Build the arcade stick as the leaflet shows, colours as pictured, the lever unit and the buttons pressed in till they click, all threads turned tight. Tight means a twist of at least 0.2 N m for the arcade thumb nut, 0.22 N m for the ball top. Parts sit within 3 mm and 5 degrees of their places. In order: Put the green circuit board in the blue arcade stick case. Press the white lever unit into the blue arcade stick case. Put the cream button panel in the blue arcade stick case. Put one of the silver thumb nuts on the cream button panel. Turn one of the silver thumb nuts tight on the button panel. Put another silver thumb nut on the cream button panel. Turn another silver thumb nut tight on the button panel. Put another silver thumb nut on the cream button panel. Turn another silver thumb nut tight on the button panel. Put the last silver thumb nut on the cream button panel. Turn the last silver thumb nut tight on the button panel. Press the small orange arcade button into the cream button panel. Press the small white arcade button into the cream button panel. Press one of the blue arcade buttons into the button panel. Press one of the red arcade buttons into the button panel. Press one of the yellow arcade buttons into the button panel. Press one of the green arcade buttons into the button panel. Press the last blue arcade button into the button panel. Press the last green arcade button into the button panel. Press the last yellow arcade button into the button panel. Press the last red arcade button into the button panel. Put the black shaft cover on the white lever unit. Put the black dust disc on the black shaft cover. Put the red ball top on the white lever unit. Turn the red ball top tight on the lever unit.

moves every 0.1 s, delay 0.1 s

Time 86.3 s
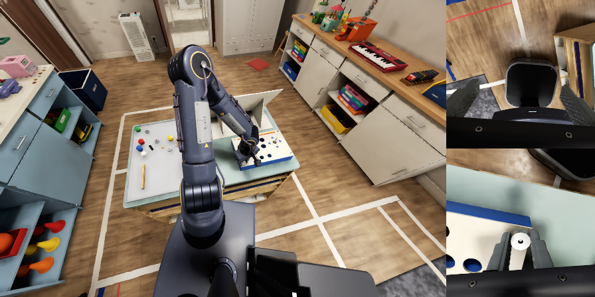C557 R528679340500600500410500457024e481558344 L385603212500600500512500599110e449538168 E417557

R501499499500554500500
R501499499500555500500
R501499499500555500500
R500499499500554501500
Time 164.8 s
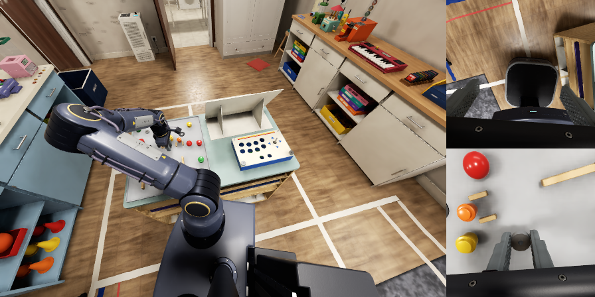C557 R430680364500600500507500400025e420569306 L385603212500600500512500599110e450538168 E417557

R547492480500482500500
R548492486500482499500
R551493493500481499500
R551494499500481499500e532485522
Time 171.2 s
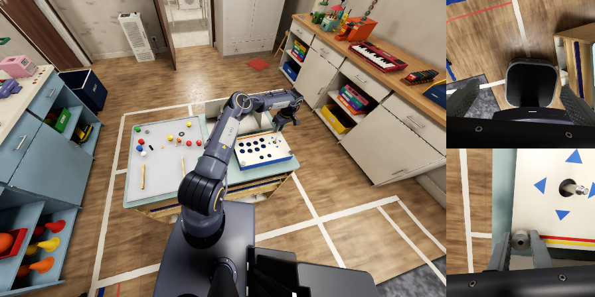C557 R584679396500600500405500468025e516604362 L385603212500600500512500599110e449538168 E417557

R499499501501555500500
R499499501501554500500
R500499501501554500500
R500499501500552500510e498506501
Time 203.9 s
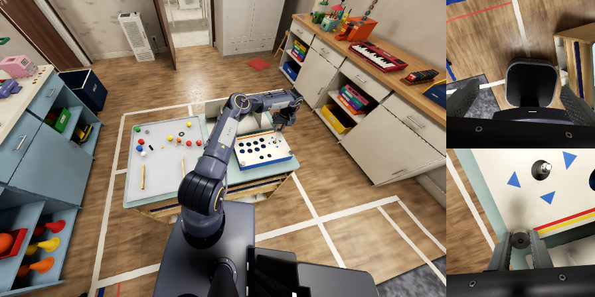C557 R584679396500600500400500507024e515605362 L385603212500600500512500599110e449538168 E417557

R499499499500526500500
R499499499500518500500
hold
hold
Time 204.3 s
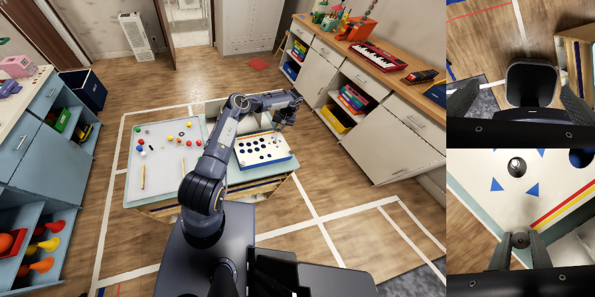C557 R584679396500600500406501534023e514605362 L385603212500600500512500599110e449538168 E417557

R500499499500500500500
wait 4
R500499499500503500500
R500499499500506500500
R500499499500506500500
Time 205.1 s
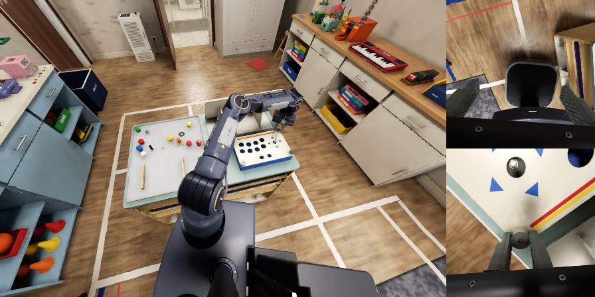C557 R584679396500600500407501536023e515606362 L385603212500600500512500599110e449538168 E417557

hold
hold
R500499499500502500515
hold
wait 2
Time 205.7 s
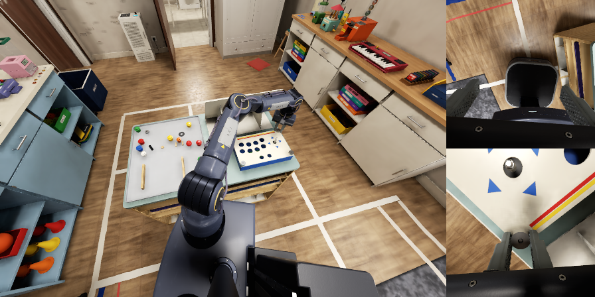C557 R584679396500600500408500539023e515606362 L385603212500600500512500599110e449538168 E417557

hold
hold
hold
hold
R500494499
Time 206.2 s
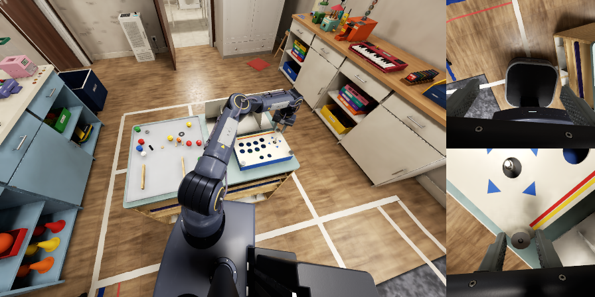C557 R584679396500600499408501540038e515606362 L385603212500600500512500599110e449538168 E417557

R499488499
R500476499
R500467499
R500457499
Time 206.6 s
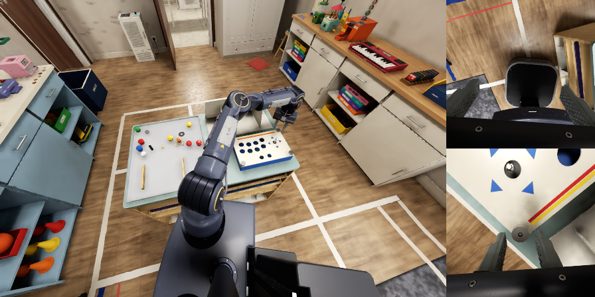C557 R584673396500600500408501540038e514603362 L385603212500600500512500599110e449538168 E417557

R499453500
R500454499
R500462499
R500472499
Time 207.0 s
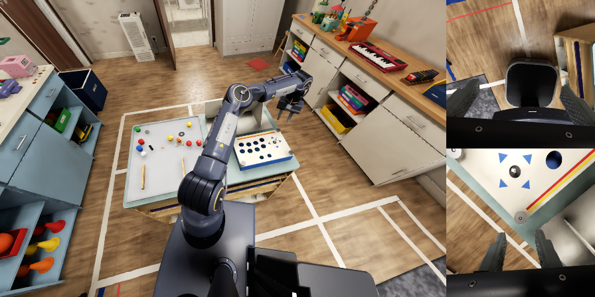C557 R584655396501600500408501540038e514594360 L385603212500600500512500599110e449538168 E417557

R500482499
R500491499
Re498502501
hold
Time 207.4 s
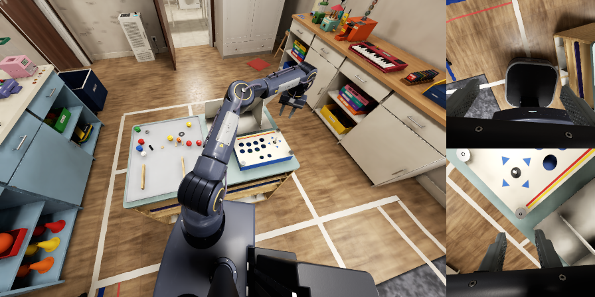C557 R584648396500600500408501540038e515590358 L385603212500600500512500599110e449538168 E417557

hold
hold
hold
B504501500
B516504500
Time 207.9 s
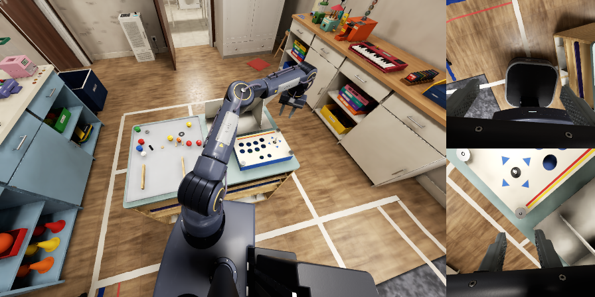C557 R584648396500600500408501540038e515591358 L385603212500600500512500599110e449538168 E417557

B532508500
B545511500
R496497499501499499500 B549512500
B546512500
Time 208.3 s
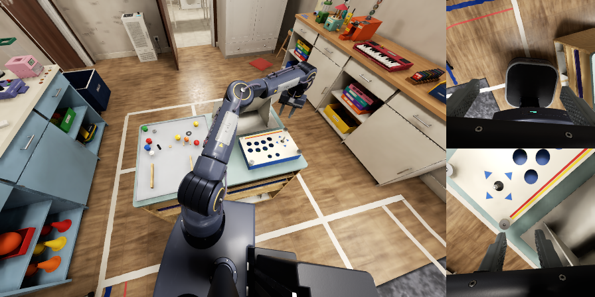C557 R583648396500600500408501540038e517591359 L385603212500600500512500599110e451538168 E417557

R503501499500500500500 B536509500
B519505500
hold
hold
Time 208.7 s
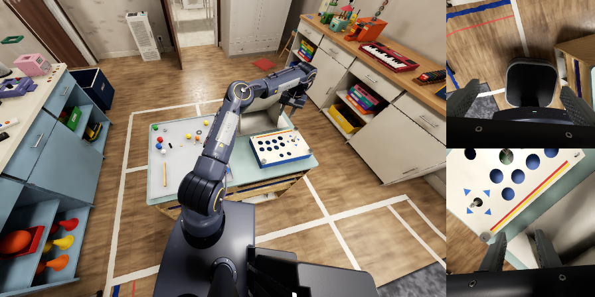C557 R585648396501600500408501540038e516591358 L386603212501600500512500599110e450538168 E417557

hold
hold
R498498499
hold
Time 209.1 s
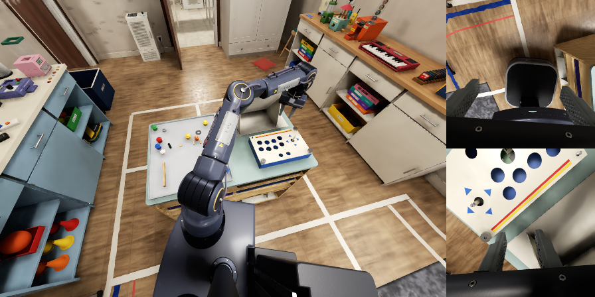C557 R584648396501600500408501540038e515591358 L385603212500600500512500599110e449538168 E417557

hold
R493499498500498500504
R484499496500496500500
R469499494500493500500
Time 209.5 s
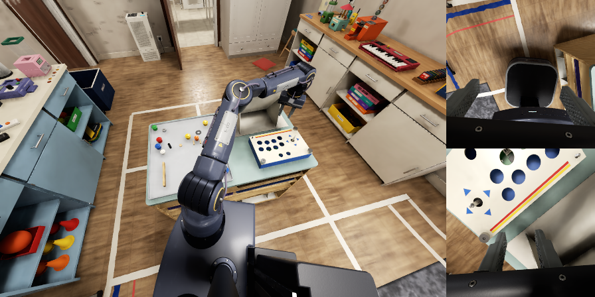C557 R582648395501600500408501538038e513590359 L385603212500600500512500599110e449538168 E417557

R457499491500490500500
R447499489500487500500
R444499488500486500500
R444499488500486500500e450473488
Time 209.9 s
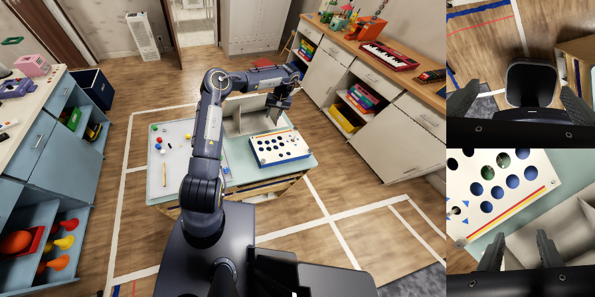C557 R564648392501600501403501523042e496581359 L385603212500600500512500599110e449538168 E417557

R443499488499486501500
R442499489499486501500
R442499488499485500500
R442499488500485500500
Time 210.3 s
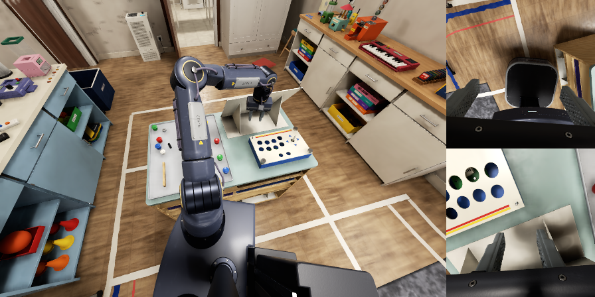C557 R540648388500600500400500503042e476569352 L385603212500600500512500599110e449538168 E417557

R444499489500486501500
R443499490499486501500e471479469
R443500490499486500500e472483470
R442501493500486500500
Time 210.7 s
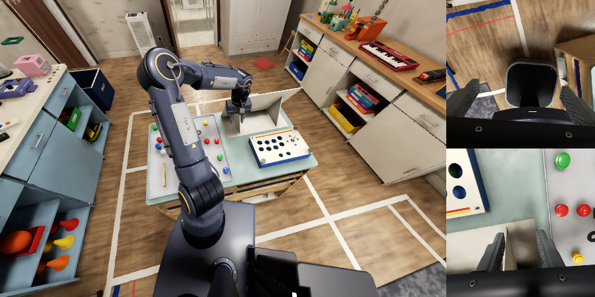C557 R516648383500600500402500482042e463558339 L385603212500600500512500599110e449538168 E417557

R443501496500486501500
R442501500499485501500
R444502503499486500500
R443503507500486500500
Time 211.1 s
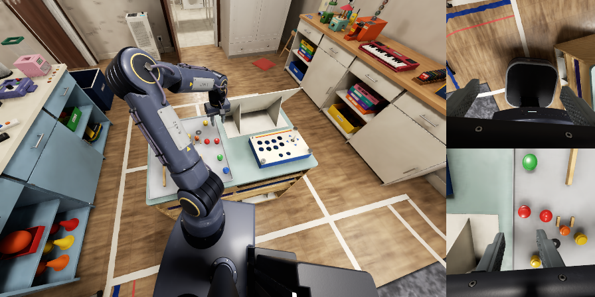C557 R492649383500600500407500463042e454553328 L385603212500600500512500599110e449538168 E417557

R444504509500486501500
R444504512500485501500
R446504515500485501500
R445505517500486501500
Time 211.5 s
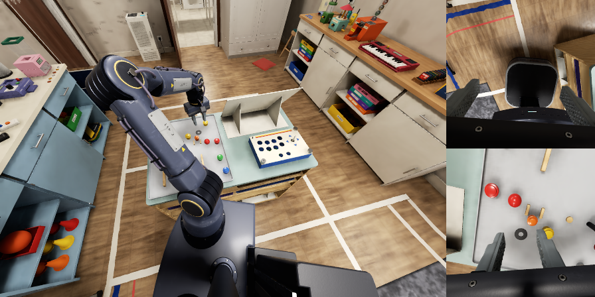C557 R468651387500600500417500444042e445555323 L385603212500600500512500599110e449538168 E417557

R447505517500487500500
R445505517500486500500
R447504517501486501500
R447504517501486501500e482522506
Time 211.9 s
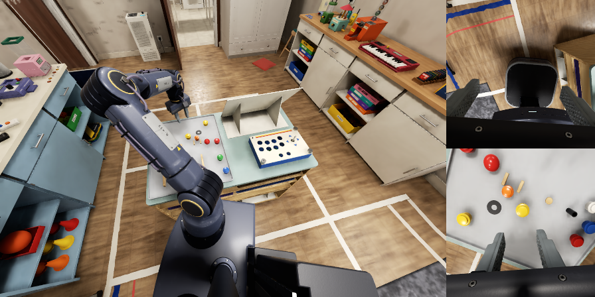C557 R446653395501600499430500429042e437561324 L385603212500600500512500599110e450538168 E417557

R445505517500486501500
R446507517500486501500
R449509517501485501500
R453519515501484500500
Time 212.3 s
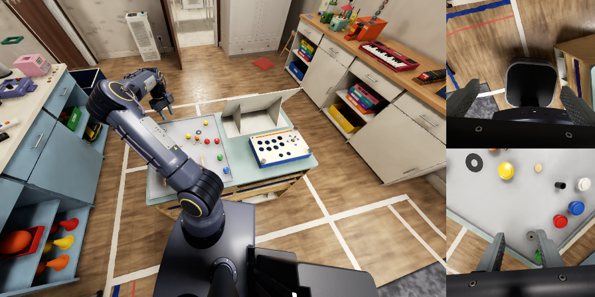C557 R423656402500600500446500416042e431571328 L385603212500600500512500599110e450538168 E417557

R459530512500483500500
R473541508500483501500
R486544505500485501500
R496534502501490501500
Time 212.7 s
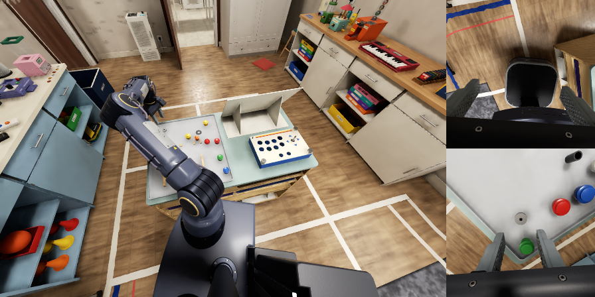C557 R408670406501600499468499405042e427585334 L385603212500600500512500599110e450538168 E417557

R500522500501494501500
R501509499
hold
R501499499500500500500
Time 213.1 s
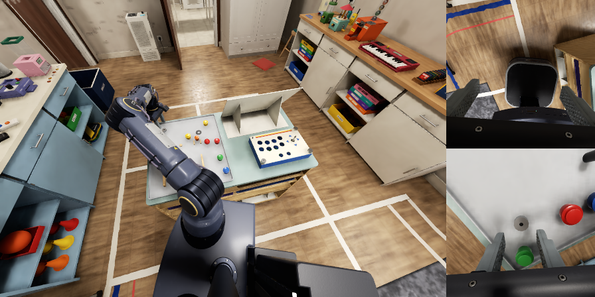C557 R407679407500600500475500403042e426590336 L385603212500600500512500599110e450538168 E417557

hold
R501500499
R501505499
R501512499
R502521498
R502527498e495518502
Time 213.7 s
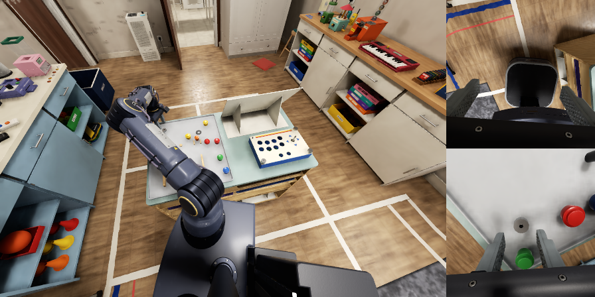C557 R408681407500600500475500403042e425592337 L385603212500600500512500599110e450538168 E417557

R501525498
R501517500501500500460
R501508500501500500460
R501503499500500500460
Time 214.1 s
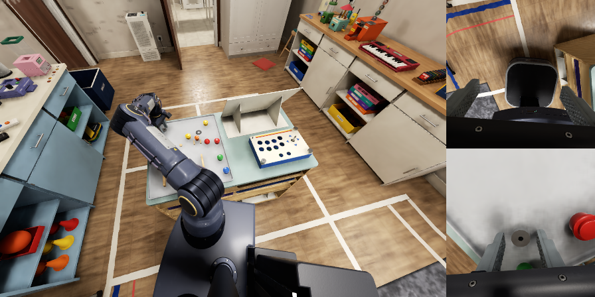C557 R408691407500600500475500403042e424598338 L385603212500600500512500599110e450538168 E417557

hold
R501499499
R501499499500500500472
hold
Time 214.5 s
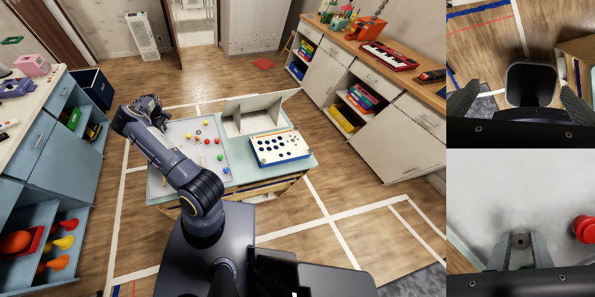C557 R408692407500600500475500403025e424599338 L385603212500600500512500599110e450538168 E417557

hold
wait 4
R501492499
R503485498500499500500
R509480494500496500500
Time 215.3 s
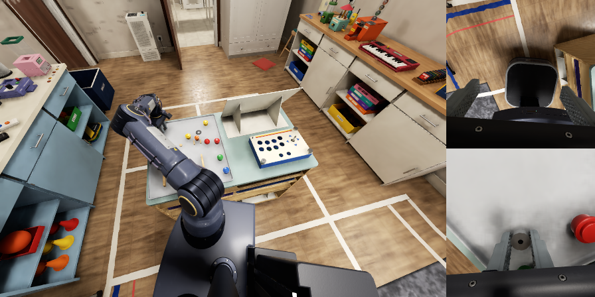C557 R408690407500600500475500403025e424598338 L385603212500600500512500599110e450538168 E417557

R518481489500493500500
R530485482500489500500
R541490476500485500500
R547493473500482500500
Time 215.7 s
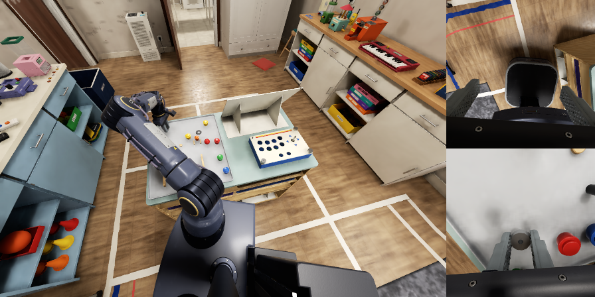C557 R417684401500600500487500401025e425588335 L385603212500600500512500599110e450538168 E417557

R550493471500481500500
R552493470500481500500e520466494
R552493470500481500500
R551493471500480499500
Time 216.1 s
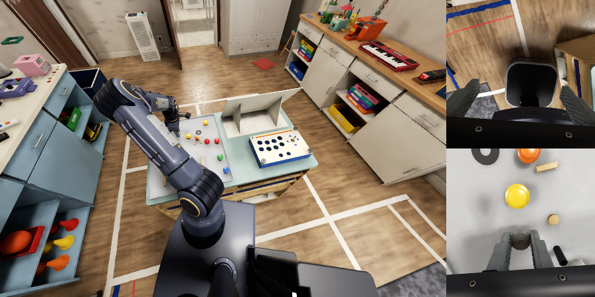C557 R438682390499600501514501401025e433572332 L385603212500600500512500599110e450538168 E417557

R550493471499481499500
R552493471499480499500
R550493471500481500500
R551493471500481500500
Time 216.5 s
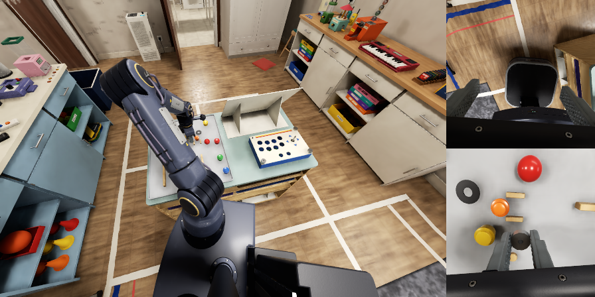C557 R459680378500600500542500409025e446560331 L385603212500600500512500599110e450538168 E417557

R550493472500481500500
R551493471500481499500
R551493471500481499500
R550493474499481500500
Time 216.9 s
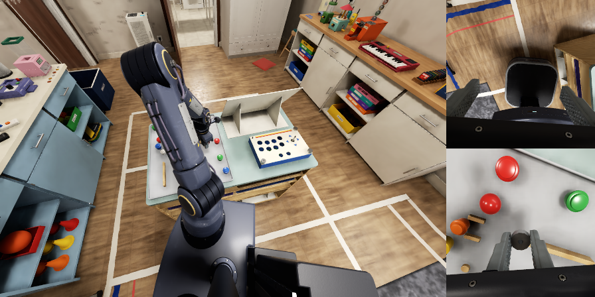C557 R479677366500600501565501424025e462551330 L385603212500600500512500599110e449538168 E417557

R550493479499481500500
R551493486500480500500
R550493493500480499500
R550494502500480499500
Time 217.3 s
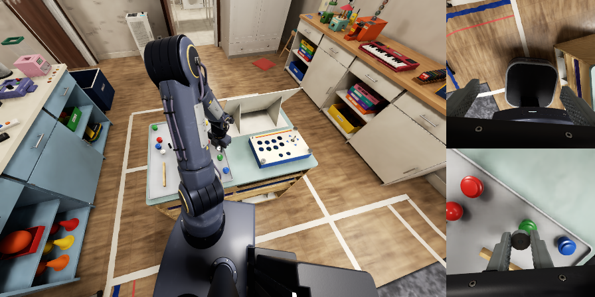C557 R500674359500600500583501444025e476547329 L385603212500600500512500599110e449538168 E417557

R548494510500481500500
R549493520500481500500
R547493526500481500500
R546493531500480499500
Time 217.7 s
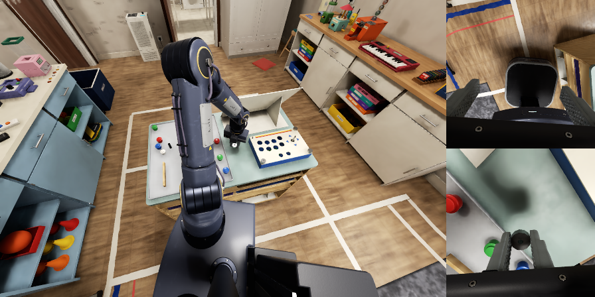C557 R519672364500600500595500469025e483550334 L385603212500600500512500599110e449538168 E417557

R547494533500480499500
R544494532501482500500
R539494529501484500500
R529495521501488500500
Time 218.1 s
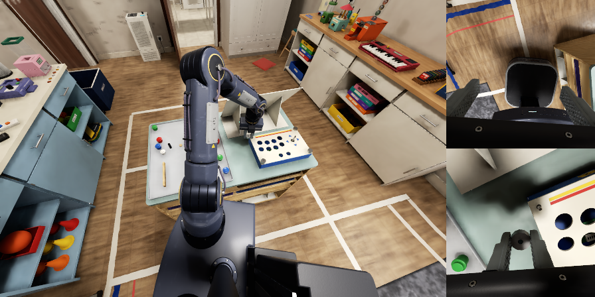C557 R538669378500600500600500496025e489558343 L385603212500600500512500599110e449538168 E417557

R519497513500492500500
R509498506
hold
R500499499501500499500
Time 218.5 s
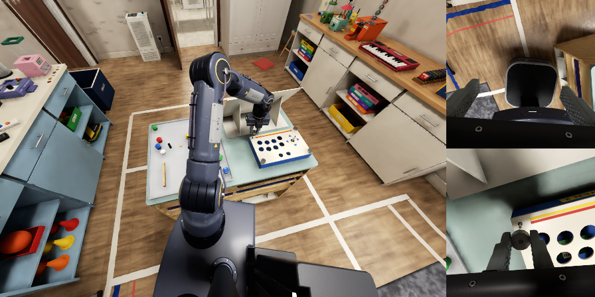C557 R545669383500600499600500506025e493563348 L385603212500600500512500599110e449538168 E417557

R500499499
hold
hold
R500499499500500501500
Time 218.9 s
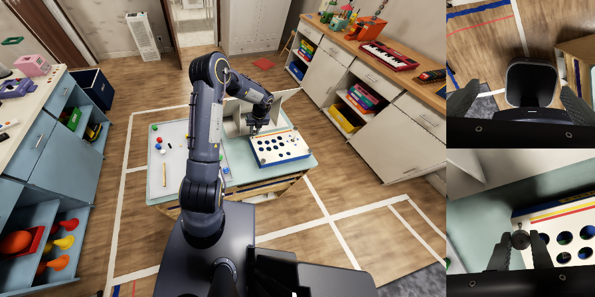C557 R545669383501600500600499506025e493562347 L385603212500600500512500599110e449538168 E417557

R500503499
R501509499
R501513499
R500513499
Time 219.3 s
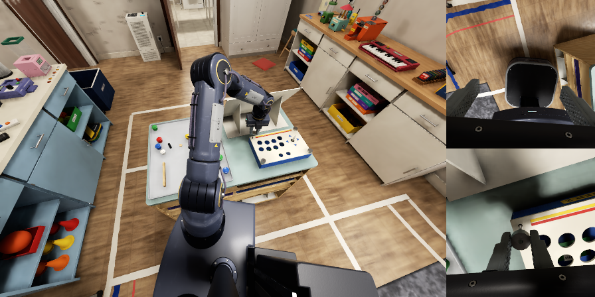C557 R545671383500600500600500506025e494564348 L385603212500600500512500599110e449538168 E417557

R499512499
R500512499
R501511499
R501509499
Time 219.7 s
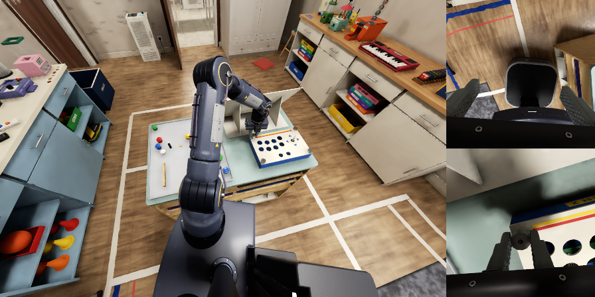C557 R545677383500600500600500506025e495567351 L385603212500600500512500599110e449538168 E417557

R500506499
R500503499
hold
hold
R500501500500507500500
